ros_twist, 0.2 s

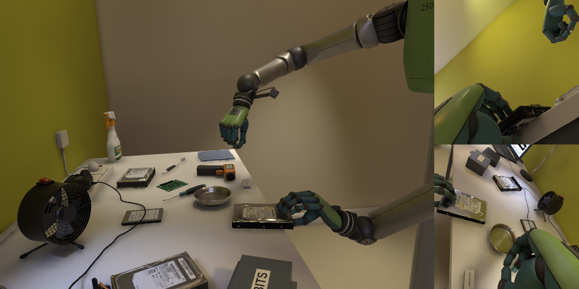R 573 -262 129, -1 0 -100, 75 66 -1, 0, tips 17 37 106, 19 52 108, 7 44 68, -10 41 61, -21 40 55. L 539 -22 14, 96 -16 -21, -21 3 -98, 31, tips 14 -22 125, 21 -68 126, 4 -68 126, -12 -68 122, -28 -70 109. Camera 878 607 373, -25 -94 -24, -96 27 -4

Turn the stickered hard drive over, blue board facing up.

right_twist: {linear: {x: 0.000, y: 0.000, z: 0.000}, angular: {x: 0.00, y: 0.00, z: 0.00}}
right_gripper: {position: 0.000}
right_thumb: {thumb_x: 0.000, thumb_y: 0.000, thumb_z: 0.000}
right_index: {index_x: 0.000, index_y: 0.000, index_z: 0.000}
right_middle: {middle_x: 0.000, middle_y: 0.000, middle_z: 0.000}
right_ring: {ring_x: 0.000, ring_y: 0.000, ring_z: 0.000}
right_little: {little_x: 0.000, little_y: 0.000, little_z: 0.000}
left_twist: {linear: {x: 0.000, y: 0.000, z: 0.000}, angular: {x: 0.00, y: 0.00, z: 0.00}}
left_gripper: {position: 0.009}
left_thumb: {thumb_x: 0.007, thumb_y: -0.071, thumb_z: -0.002}
left_index: {index_x: -0.001, index_y: 0.057, index_z: -0.010}
left_middle: {middle_x: 0.000, middle_y: 0.057, middle_z: -0.013}
left_ring: {ring_x: 0.000, ring_y: 0.049, ring_z: -0.002}
left_little: {little_x: 0.000, little_y: 0.048, little_z: 0.000}
